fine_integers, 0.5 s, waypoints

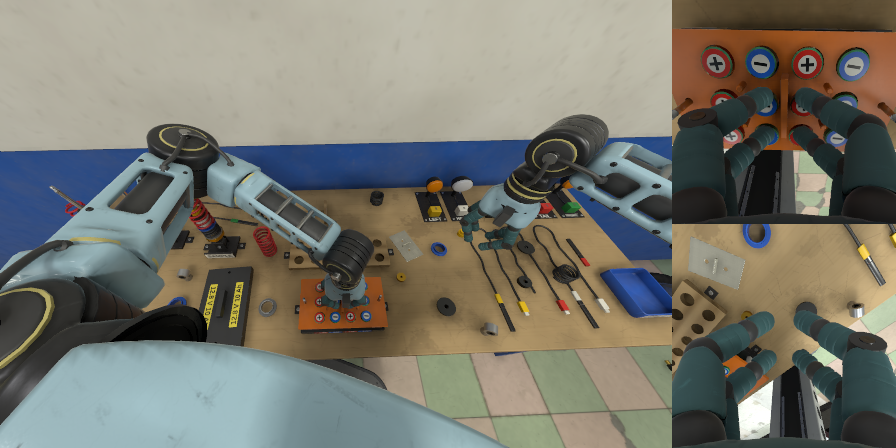R 468 -188 1039, -1 0 -100, -39 -92 1, 14, tips 18 -15 131, 19 15 131, -19 15 131, -19 -15 131. L 291 63 895, 0 2 -100, 35 -94 -2, 16, tips 18 16 130, 19 -16 131, -19 -16 131, -19 16 131. Base. Camera 123 22 1446, 55 19 -81, 32 -95 0
46818,-18809,103868,30741,-6233,-169,1393,1822,-1488,13095,1857,1525,13121,-1857,1497,13113,-1857,-1450,13112,29137,6309,89545,-30674,-5554,-89,1602,1841,1602,13049,1857,-1621,13062,-1857,-1608,13093,-1857,1591,13080,0,0,0

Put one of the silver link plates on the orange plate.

53807,-8262,99574,29239,-11589,-3,1473,1818,-1507,13101,1857,1631,13165,-1857,1499,13067,-1857,-1426,13097,29963,7866,101797,-30768,-5601,25,1687,1839,1541,13056,1857,-1685,13034,-1857,-1621,13093,-1857,1567,13082,-7,16,-1
